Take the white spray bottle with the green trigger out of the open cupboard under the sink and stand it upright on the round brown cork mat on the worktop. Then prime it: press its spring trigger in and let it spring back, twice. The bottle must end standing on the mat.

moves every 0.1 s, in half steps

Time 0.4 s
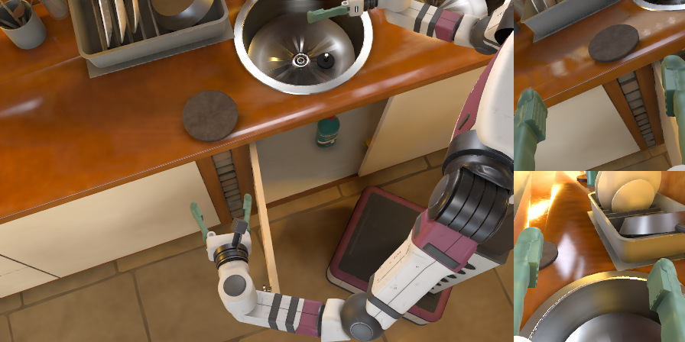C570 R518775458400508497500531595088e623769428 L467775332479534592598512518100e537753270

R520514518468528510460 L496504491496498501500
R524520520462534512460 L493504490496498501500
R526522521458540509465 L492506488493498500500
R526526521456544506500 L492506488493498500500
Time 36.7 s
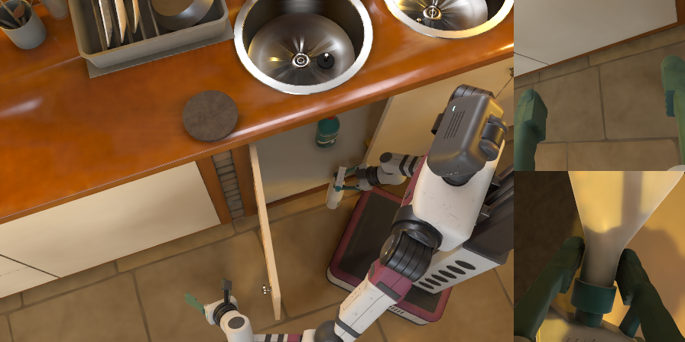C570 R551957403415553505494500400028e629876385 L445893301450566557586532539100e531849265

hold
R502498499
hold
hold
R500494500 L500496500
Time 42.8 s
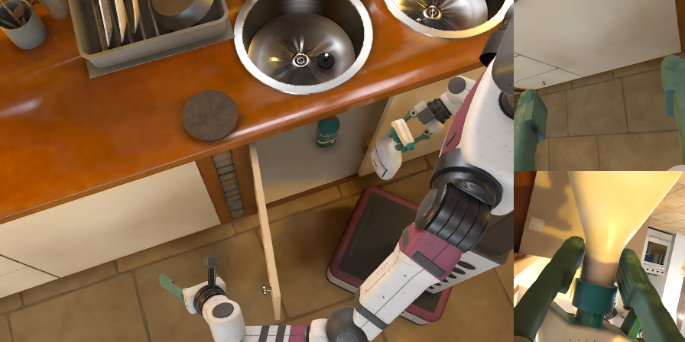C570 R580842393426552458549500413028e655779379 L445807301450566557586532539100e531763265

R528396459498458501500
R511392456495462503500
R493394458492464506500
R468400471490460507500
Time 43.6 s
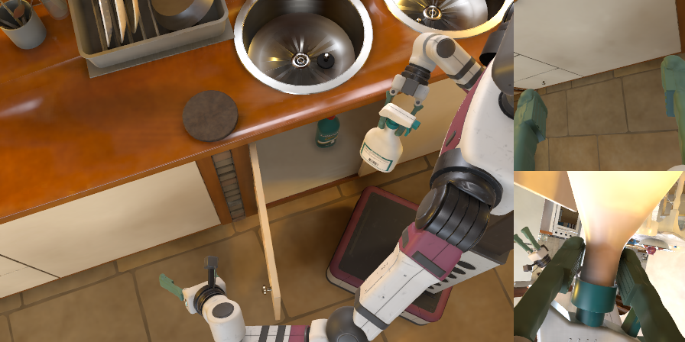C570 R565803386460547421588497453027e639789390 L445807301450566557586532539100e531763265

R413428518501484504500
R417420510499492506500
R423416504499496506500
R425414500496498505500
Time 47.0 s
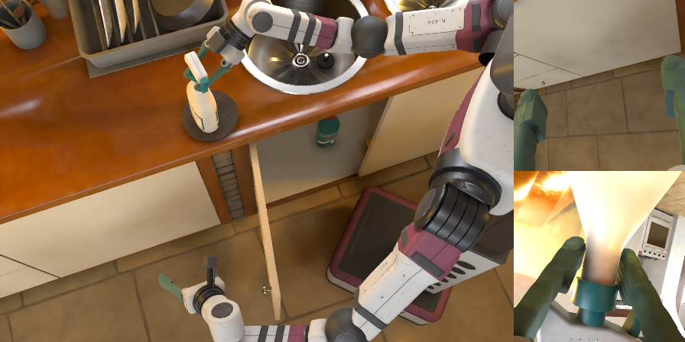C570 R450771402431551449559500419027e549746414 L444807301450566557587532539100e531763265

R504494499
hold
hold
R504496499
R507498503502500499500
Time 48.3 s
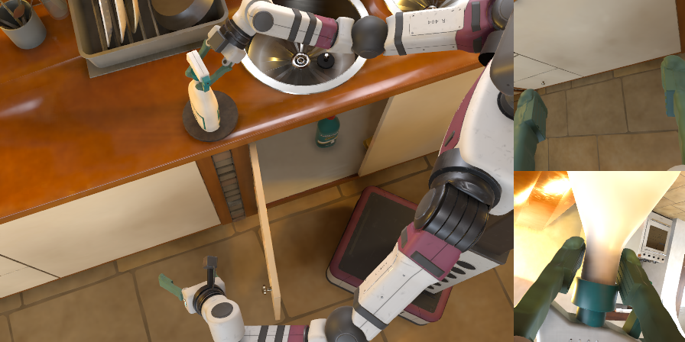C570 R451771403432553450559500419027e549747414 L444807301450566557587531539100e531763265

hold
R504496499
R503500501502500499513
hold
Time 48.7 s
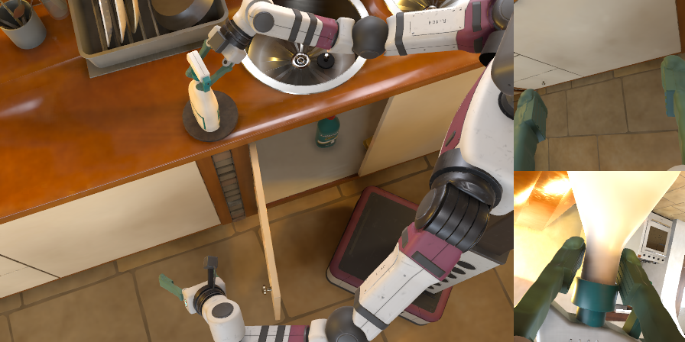C570 R451771403432553450559500419027e549747414 L445807301450566557586532539100e531763265

hold
hold
R503500501
hold
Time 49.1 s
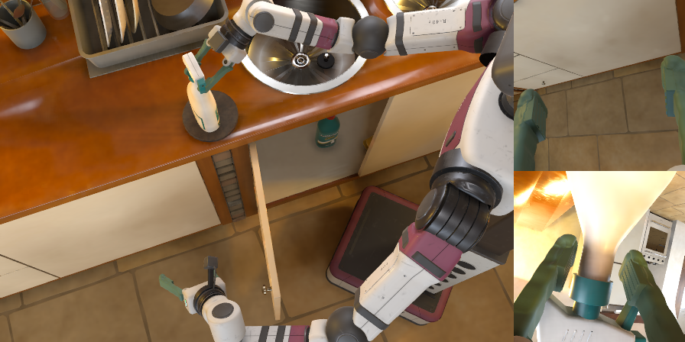C570 R451771403432554451559500419040e549746414 L445807300450566557586532539100e531763265

R507500503
R516500509
R527500518
R538498527
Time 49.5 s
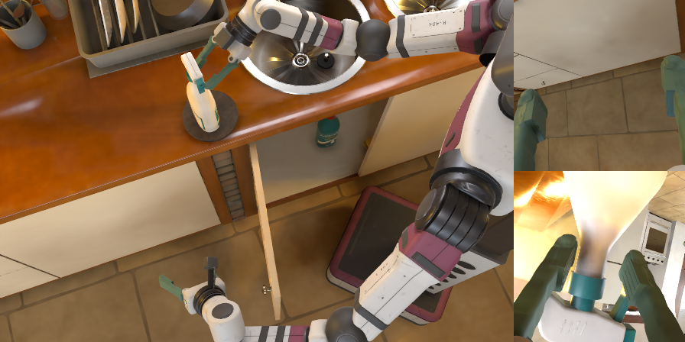C570 R456771406432554451559500419040e551751415 L445807300450566557587532539100e531763265

R542498527499502498537
R536498517499508498500
R525498505502512499500
R516498491502514499500
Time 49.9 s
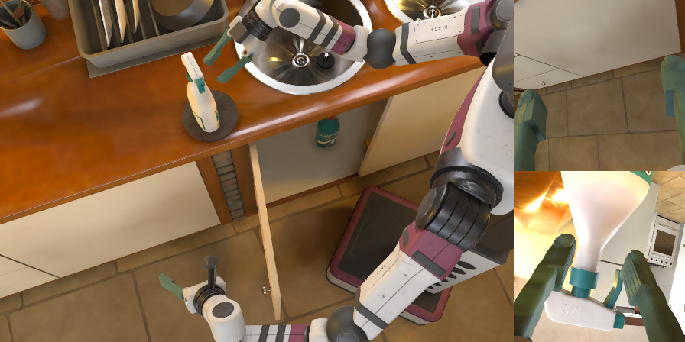C570 R463771409429555456553500415045e557760415 L445807301450566557587532539100e531763265

R510498483501514497500
R508498480501514497500
R507498485501512497500
hold
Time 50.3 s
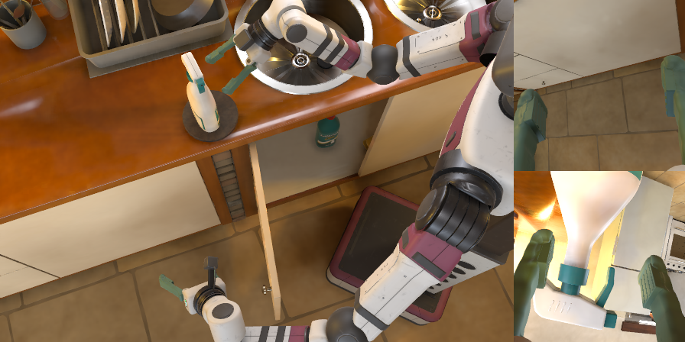C570 R464770406426556463545500410077e559764408 L445807300450566557586532539100e531763265

R502500499
hold
hold
hold
hold
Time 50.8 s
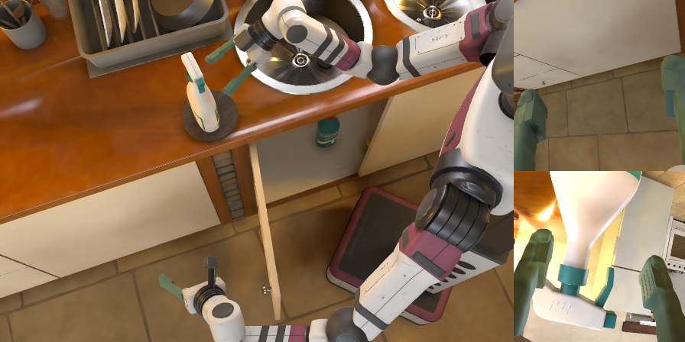C570 R465770406426556463545500411077e559764407 L445807300450566557586532539100e531763265

R498500501
hold
hold
hold
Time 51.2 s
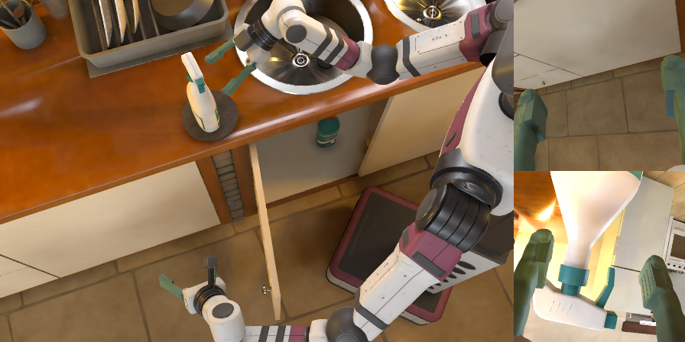C570 R464770406426556463545500411077e559764407 L445807300450566557586532539100e531763265

R484502494501500502500
R467504487
R456502479
R453500477500502500500
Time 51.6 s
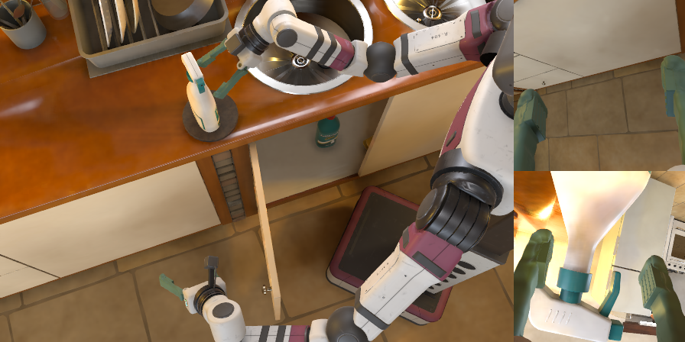C570 R458771403426556463545500411077e555759407 L445807301450566557586532539100e531763265

R458498481
R468498485500500500485
R482498491
R491498497501502502477
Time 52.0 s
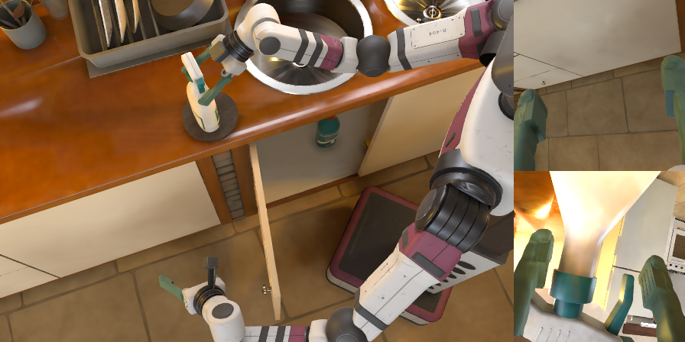C570 R451771399426556463545500411077e551752406 L445807300450566557586532539100e531763265

R496498501
R498500504504500502469
R499500506507500503500
R497502507507500503469
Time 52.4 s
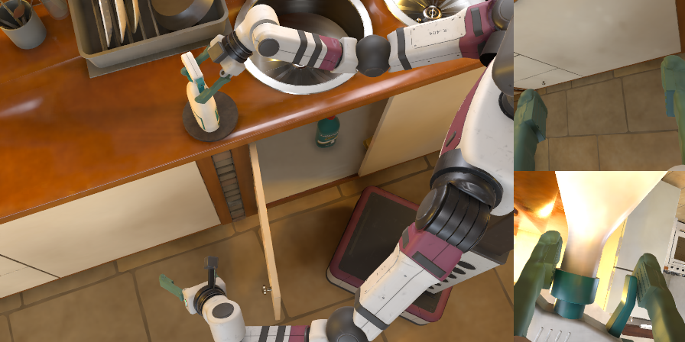C570 R450771400425556465544503410062e551751406 L445807300450566557586532539100e531763265

R497502507505500504500
R499500506504500502500
R501500502
hold
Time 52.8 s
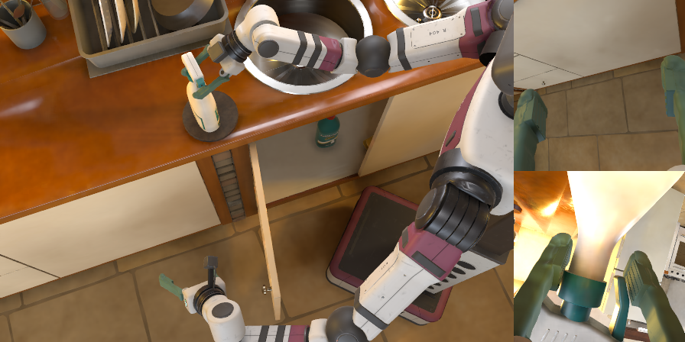C570 R449771401424556467544508411048e551752405 L445807301450566557586532539100e531763265

hold
hold
R503500498499500498511
R504500495496500498500
R504498492493500497521
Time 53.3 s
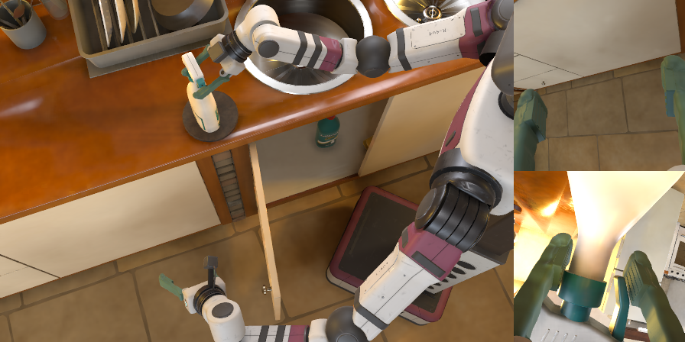C570 R450771401424556467544507410047e551752405 L445807301450566557586532539100e531763265

R506498491492500496500
R503498491492500496524
R501498497493500497500
R500498500493500497510
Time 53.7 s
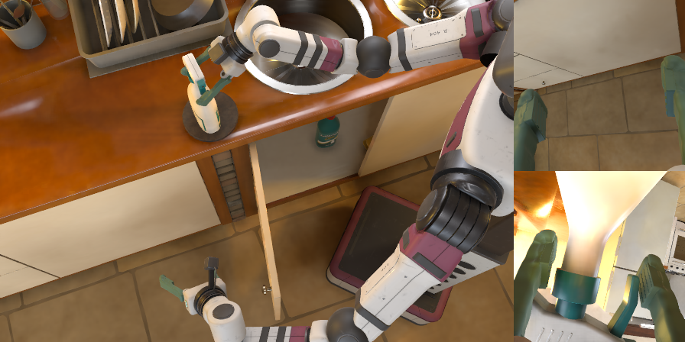C570 R450771399425556464544501410073e551752405 L445807300450566557586532539100e531763265

R501500502
hold
hold
R502500499500500500487
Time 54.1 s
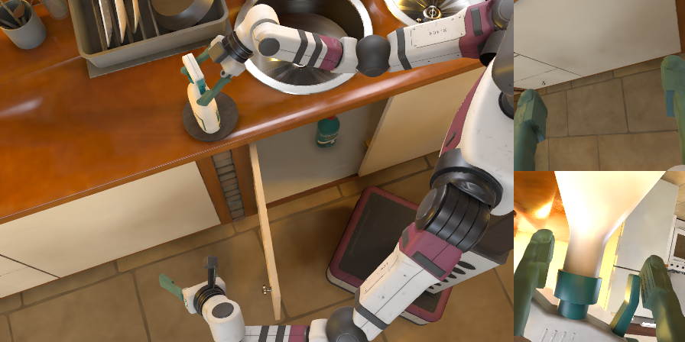C570 R450771399426556463544500410076e551751406 L445807300450566557586532539100e531763265

R500500500
R499500503
hold
hold
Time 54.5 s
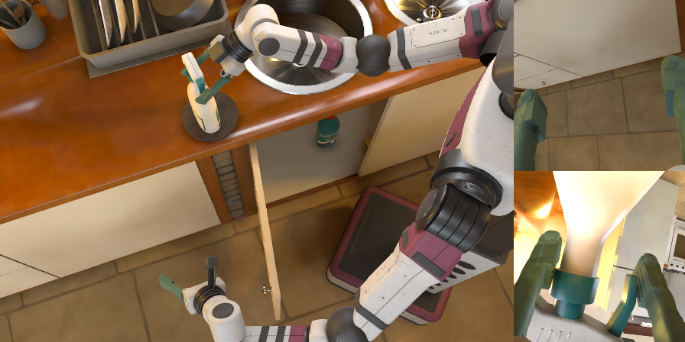C570 R450771399426556463544500410064e550751406 L445807300450566557586532539100e531763265

hold
R500500500500500500490
R499500503503500501500
R498500504504500502490
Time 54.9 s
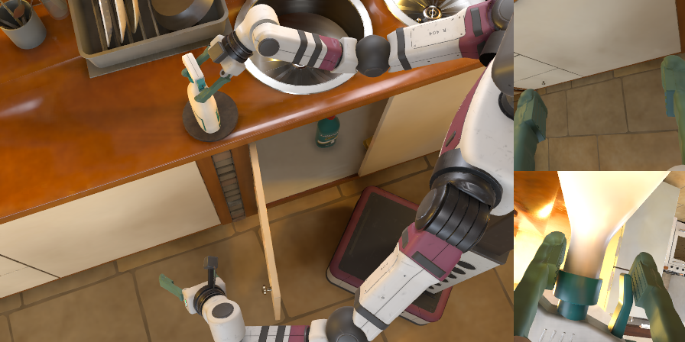C570 R450771400425556465544502410055e551751406 L445807300450566557586532539100e531763265

R499500506504500502490
R499500506505500504490
R497500507505500504490
R497500507504500502490
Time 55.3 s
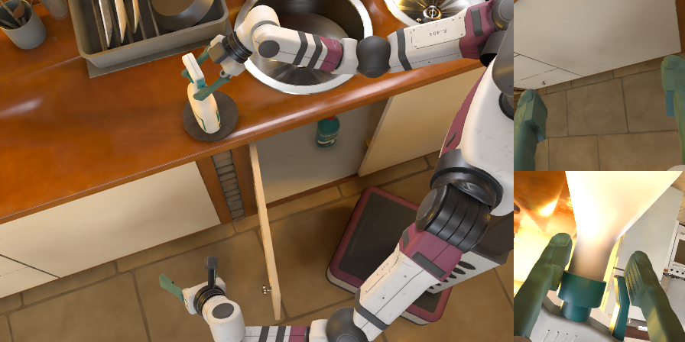C570 R450771400424555466544506411048e551752405 L445807300450566557586532539100e531763265

R499500506503500501490
R499500503503500501490
R500500500500500500500
hold
hold
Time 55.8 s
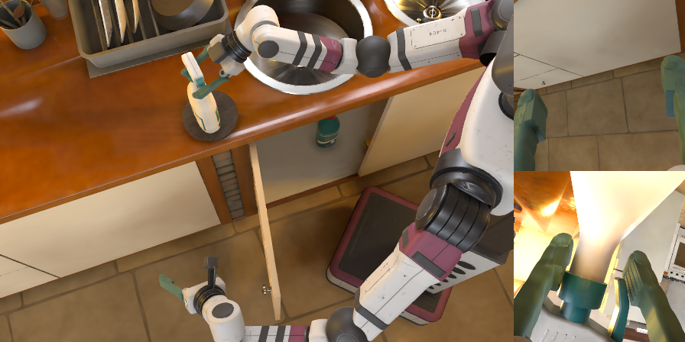C570 R449771401423556467544509411046e551752405 L445807300450566557586532539100e531763265

R503500498497500499510
R503500498496500498512
R504498495495500496500
R504498495495500496515
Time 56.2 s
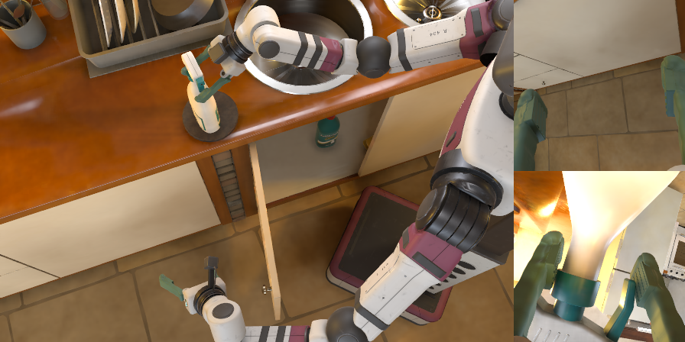C570 R450771400424556466544506411064e551752405 L445807300450566557586532539100e531763265

R501498497493500497500
R501498497493500497507
R505498494493500497500
R508498490494500499528
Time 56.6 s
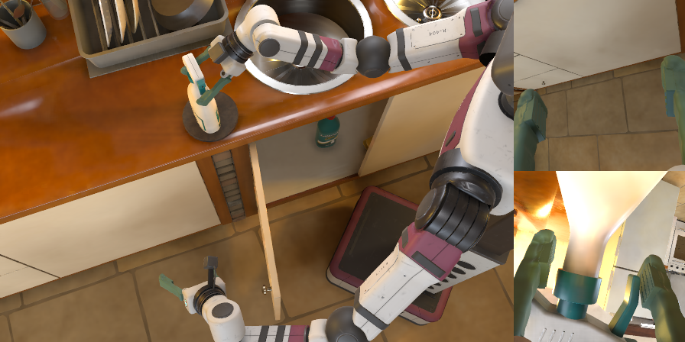C570 R451771399425556464544501410075e551752405 L445807301450566557587532539100e531763265

R506500491
hold
hold
hold
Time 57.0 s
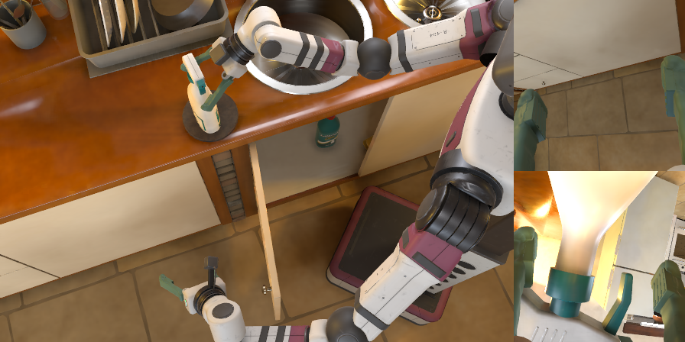C570 R451771398425556463544501410100e551753405 L445807300450566557586532539100e531763265

hold
R503500501
R513500505
R528500512
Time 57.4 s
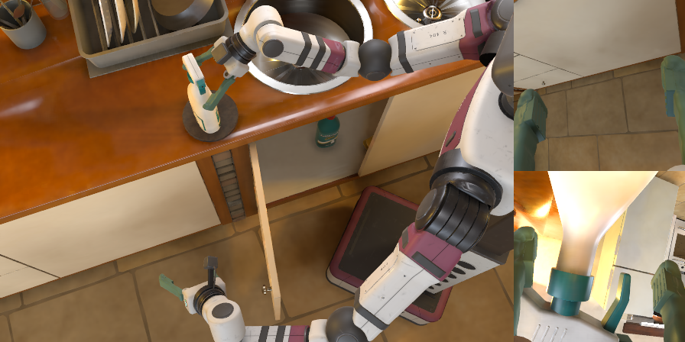C570 R453771399425556463544501410100e552754405 L445807300450566557586532539100e531763265

R544500521
R558498528
R567492534
R573486535
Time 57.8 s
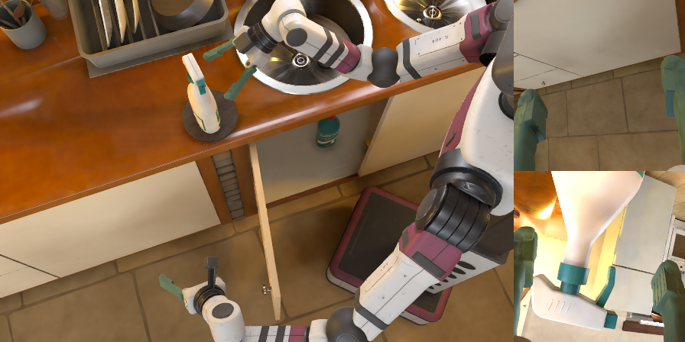C570 R466769405425555464544501410100e559764406 L445807300450566557587532539100e531763265

R569482533
R561482529
R541486518
R522492511
